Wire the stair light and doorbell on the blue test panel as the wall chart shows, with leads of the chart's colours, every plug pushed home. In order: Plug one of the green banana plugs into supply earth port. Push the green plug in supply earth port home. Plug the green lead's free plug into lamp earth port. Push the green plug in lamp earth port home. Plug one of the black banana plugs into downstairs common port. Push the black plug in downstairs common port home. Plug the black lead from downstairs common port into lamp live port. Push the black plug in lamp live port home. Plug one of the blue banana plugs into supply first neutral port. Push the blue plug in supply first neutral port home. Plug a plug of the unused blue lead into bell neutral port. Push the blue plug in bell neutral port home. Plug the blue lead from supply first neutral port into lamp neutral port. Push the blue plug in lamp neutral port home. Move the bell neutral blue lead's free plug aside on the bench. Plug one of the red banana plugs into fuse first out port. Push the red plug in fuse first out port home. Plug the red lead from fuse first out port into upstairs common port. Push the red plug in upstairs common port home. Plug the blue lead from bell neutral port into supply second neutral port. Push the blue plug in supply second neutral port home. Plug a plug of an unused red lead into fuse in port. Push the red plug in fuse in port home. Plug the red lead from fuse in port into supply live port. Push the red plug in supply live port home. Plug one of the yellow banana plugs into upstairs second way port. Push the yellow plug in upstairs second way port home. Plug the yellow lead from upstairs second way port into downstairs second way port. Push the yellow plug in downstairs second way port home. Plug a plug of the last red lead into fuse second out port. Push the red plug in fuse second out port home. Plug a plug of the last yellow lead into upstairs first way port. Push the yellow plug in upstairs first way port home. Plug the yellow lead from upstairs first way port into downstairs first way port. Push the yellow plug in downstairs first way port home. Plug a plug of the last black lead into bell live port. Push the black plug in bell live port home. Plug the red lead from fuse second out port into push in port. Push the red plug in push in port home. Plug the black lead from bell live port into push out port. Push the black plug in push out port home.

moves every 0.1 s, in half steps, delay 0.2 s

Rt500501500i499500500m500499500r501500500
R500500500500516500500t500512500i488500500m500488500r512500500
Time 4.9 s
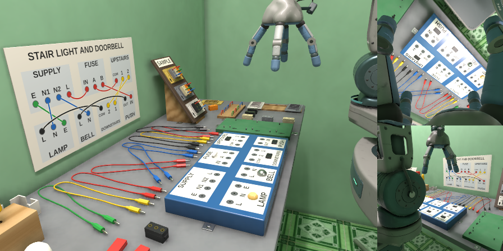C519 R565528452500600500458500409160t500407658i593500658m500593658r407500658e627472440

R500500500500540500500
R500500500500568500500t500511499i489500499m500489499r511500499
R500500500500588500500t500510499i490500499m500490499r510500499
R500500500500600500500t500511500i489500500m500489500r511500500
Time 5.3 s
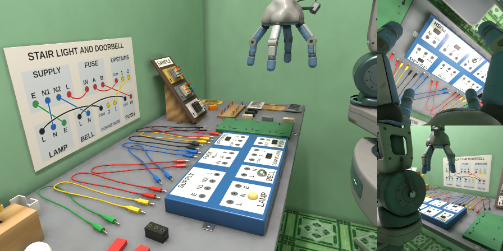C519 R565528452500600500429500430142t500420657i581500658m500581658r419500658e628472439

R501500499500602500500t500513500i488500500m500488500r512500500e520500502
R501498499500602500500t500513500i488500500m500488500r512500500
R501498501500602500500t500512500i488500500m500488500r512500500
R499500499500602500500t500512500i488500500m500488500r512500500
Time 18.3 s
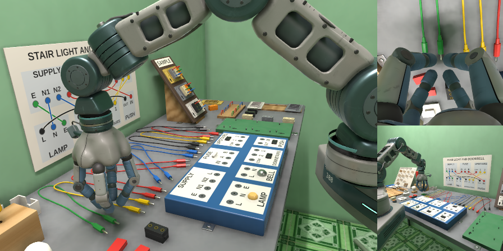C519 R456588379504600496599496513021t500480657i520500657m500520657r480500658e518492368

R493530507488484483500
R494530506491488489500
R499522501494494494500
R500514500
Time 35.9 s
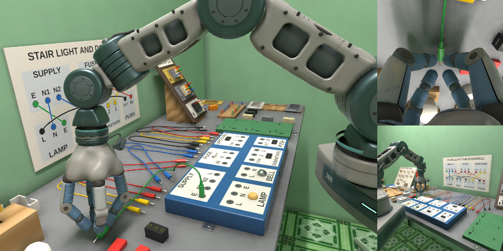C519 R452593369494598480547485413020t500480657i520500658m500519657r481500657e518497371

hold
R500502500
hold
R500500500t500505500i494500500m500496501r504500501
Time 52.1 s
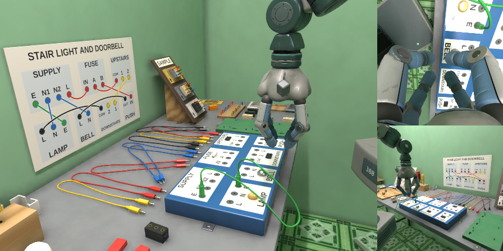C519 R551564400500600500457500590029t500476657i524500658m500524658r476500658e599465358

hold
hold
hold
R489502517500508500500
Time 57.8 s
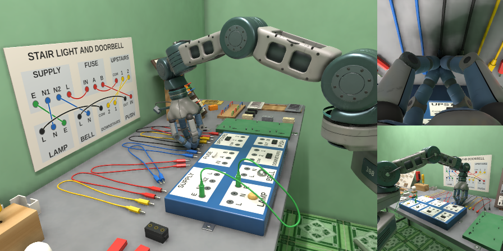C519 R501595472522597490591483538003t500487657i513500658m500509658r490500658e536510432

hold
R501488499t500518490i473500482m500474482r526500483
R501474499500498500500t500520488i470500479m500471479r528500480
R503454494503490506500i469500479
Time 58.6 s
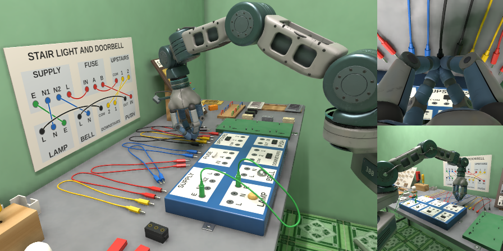C519 R501583470514599496586490551001t500487657i513500658m500508657r491500657e541498424

R541454454502454532500
R548468447499454533500
R551478444495454534500
R553488445491454533500
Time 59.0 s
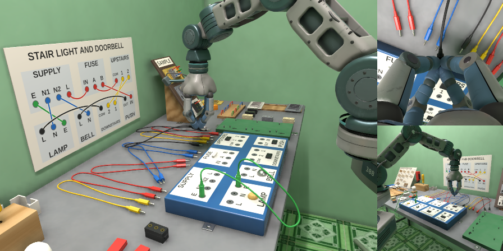C519 R509573461491600500565506576001t500487657i513500658m500508657r491500657e559482411

R554492449489454531500
R554496452487454531500
R556498453485454530500
R556500456481454529500
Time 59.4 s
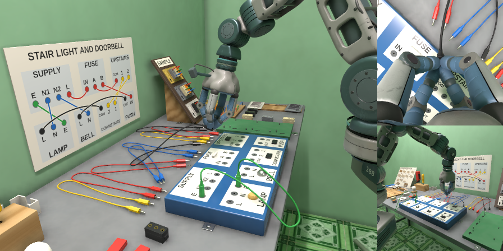C519 R520570448467593485527525593001t500487657i513500658m500508657r491500657e573475406

R553502456478452526500e529518550
R551506461475452523500
R550510462474452522500
R549516464471454522500
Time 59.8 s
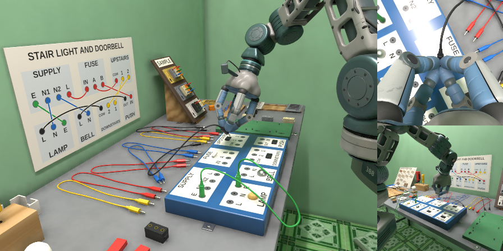C519 R531570438460582459489540591001t500487657i513500658m500508657r491500657e580477414

R546524466471454519500
R538534472476462513500
R529540478482472507500
R518536484489484503500
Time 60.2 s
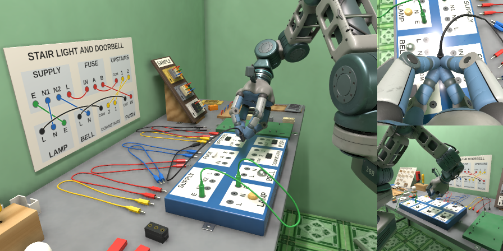C519 R539575430466568435459551575001t500487657i513500658m500508657r491500657e582485430

R510526493
R504514498
hold
R500502500
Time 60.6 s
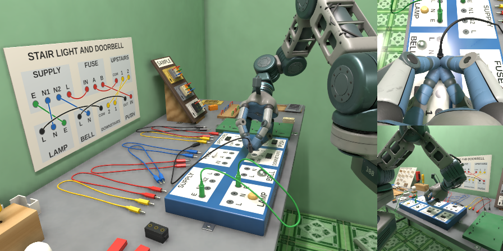C519 R541580429469565431455554571001t500487657i513500658m500508657r491500657e581490434

hold
R500502500t500519489i471500480m500473481r527500481
R500508503t500517490i473500482m500475483r524500483
R500516503t500516491i475500484m500477485r523500485
R500516503t500515491i476500485m500478486r521500486
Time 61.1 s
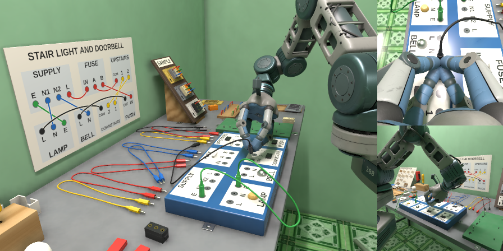C519 R541581429469566431455553571001t500487657i513500658m500508657r491500657e581491434

R500510503t500514492i477500486m500479487r520500487
R501508501i478500486m500480487
R501506501t500513493i479500487r519500488
R501504501m500480488
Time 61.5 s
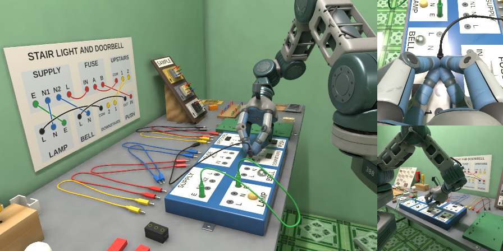C519 R542583429469565431455554571002t500487657i513500658m500508657r490500657e581492435

R500504503
R503502506m500481488
R503498508i479500488r518500489
R503498511
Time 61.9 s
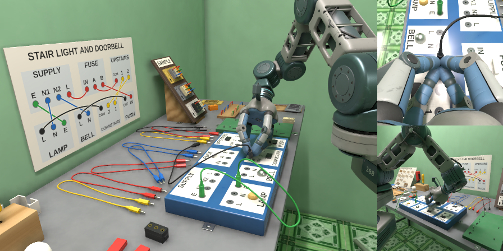C519 R542584430469566431455554571002t500487657i513500658m500508657r490500657e581493436

R505498513t500512493
R506500511
R504500510
R503500506
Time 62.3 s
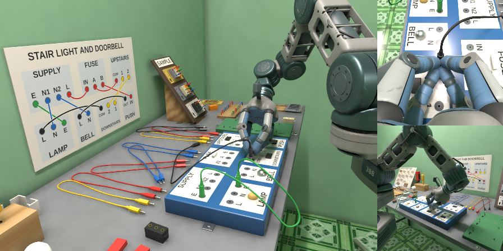C519 R543584433469566431455554571001t500488657i513500659m500508657r490500657e582493438

hold
hold
hold
R501502501t500520488i467500477m500469478r530500478
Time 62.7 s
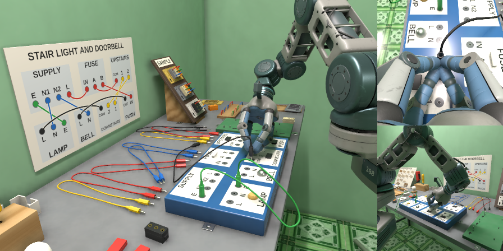C519 R543584433469566431455554571001t500488657i513500659m500508657r490500657e582493438

R501504501t500531477i454500458m500456459r543500460
R501506501t500534473i450500451m500453452r547500453
R499508501
R499508501t500533474
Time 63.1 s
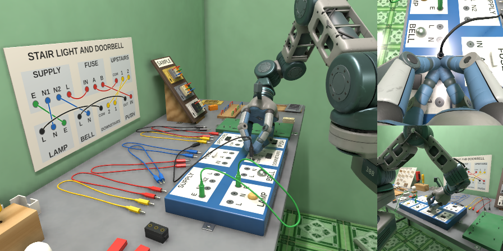C519 R544584433469565431455554571000t500489656i514500659m500507657r491500657e582494439

R499506501t500532475i450500451m500455453r546500454
R497504503t500524483i459500465m500464468r537500468
R497504503t500508495i482500487m500488490r514500490
Rt500495501i501500498m500508500r494500500
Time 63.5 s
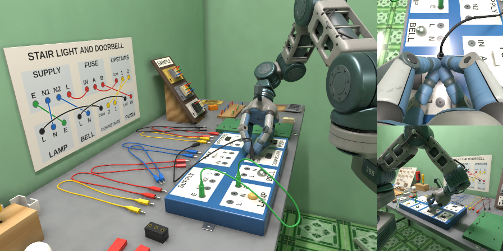C519 R544585433469565431455554571000t500489656i514500659m500507657r491500657e582494439

Rt500493502i504500499m500510501r492500501
Rt500493502
hold
hold
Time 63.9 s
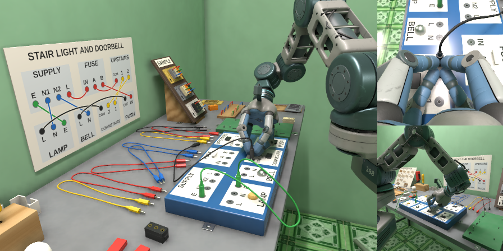C519 R543586433469565431455554571013t500483657i516500657m500515657r484500657e582494439

R499498499503500500500t500496500i504500500m500505500r495500500
R498498496514502494500t500497500
R498496493527504487500t500497500i505500500m500506500r494500500e494466417
R497494489535504484500r494500500
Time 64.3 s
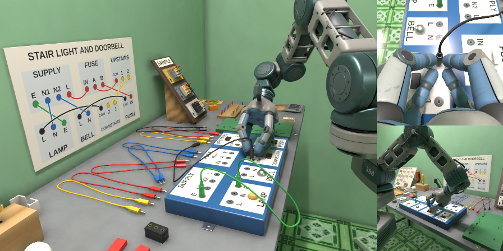C519 R543586433470569434456551574021t500479658i520500658m500518657r481500657e582493435

R495492487536504482500m500505501r494500501
R494492489536504482500r497500501
R494490486536504482500m500501500r500500501
R494490486535504481500r501500500
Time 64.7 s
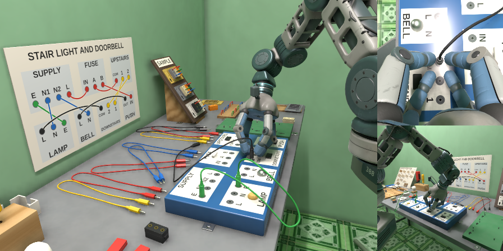C519 R543585432477586454464536586027t500477658i523500658m500524658r476500658e580484414

R493492485535504481500m500499500
R493494487535504481500
R494494486535502481500t500501500i499500500r501500500
R494496489535502481500t500507497i490500496m500491496r510500496
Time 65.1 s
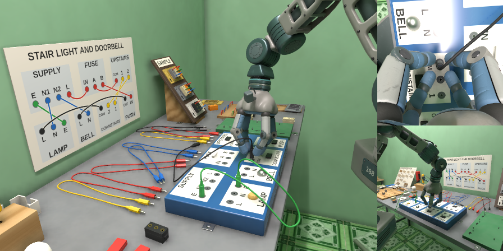C519 R542583429488597478470517594027t500477658i523500658m500523658r477500658e580478395

R494498492532504481500t500502500i497500500m500497500r503500500
R497500494521502487500t500508496i488500494m500488494r512500494
Rt500498501i502500501m500502501r498500501
Ri503500502
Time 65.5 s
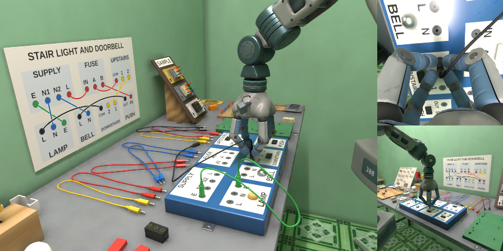C519 R541583428500600500473500596013t500483656i515500655m500516655r484500655e579476384

Rt500500502i506500503m500506503r494500503
Rt500503501
Rt500504500
Rt500505500
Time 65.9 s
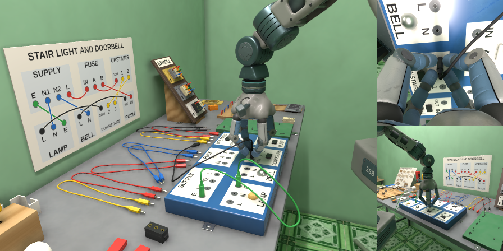C519 R541583428500600500473500596018t500483657i520500657m500520657r480500657e579476383

Rt500505500
Rt500505500
hold
Rt500508495i486500494m500486494r514500494
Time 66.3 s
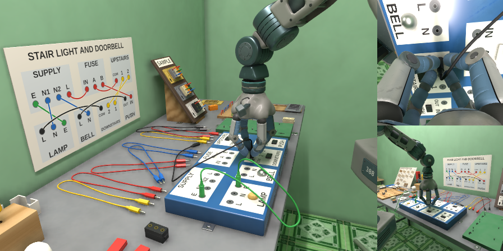C519 R541583428500600500473500596014t500488658i520500657m500521657r479500657e579476383

R499500501t500520487i468500481m500468481r532500481
Rt500530476i456500464m500456464r544500464
Rt500532474i460500463m500455460r542500462
R499504501
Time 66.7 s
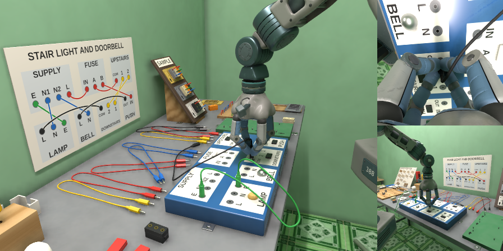C519 R541583428500600500473501596005t500491655i510500654m500516656r488500654e579476383

R500510503t500530476
R499514501
R499520501
R499524501
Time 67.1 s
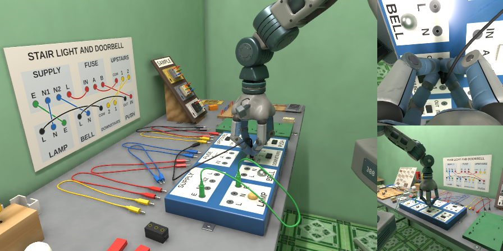C519 R541584428500600500473500596004t500492655i510500653m500515655r488500654e578476384

R499528501
hold
hold
hold
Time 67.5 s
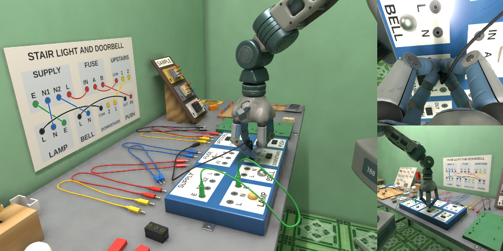C519 R541585428500600500473500596004t500492655i510500653m500515655r488500654e578476384

R499512504t500526481i467500472m500461468r536500470
R499510504t500523483i470500476m500464472r533500474
R499508504t500516489i478500484m500471481r525500483
Rt500502497i494500497m500488494r509500496
Rt500491502i507500504m500501502r496500503
Rt500490502i509500504m500503502r494500503
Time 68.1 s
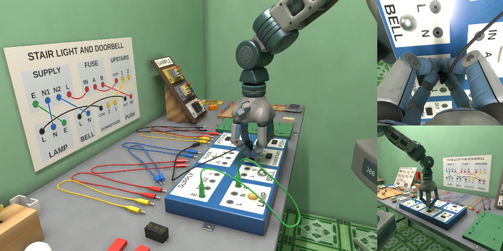C519 R541585428500600500473500596005t500491655i510500653m500515655r487500654e578476384

Rt500490503i509500504m500504502r494500503
R499500499t500495502i506500503r495500502
R499478499t500499501i502500501m500501501r498500501
R499456501t500501500
